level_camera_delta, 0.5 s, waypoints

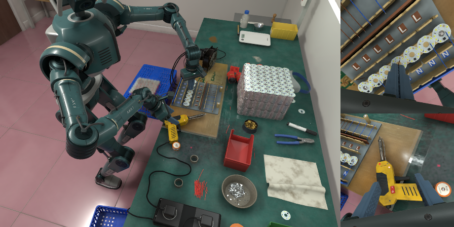R 22 767 693, 60 78 20, 31 1 -95, 62. L 121 818 955, 3 100 -2, -92 2 -39, 0. Base. Camera 868, 1 73 68, 100 -1 0

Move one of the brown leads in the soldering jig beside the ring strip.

R500500500500500500500 L533502490496429498502 B500500500
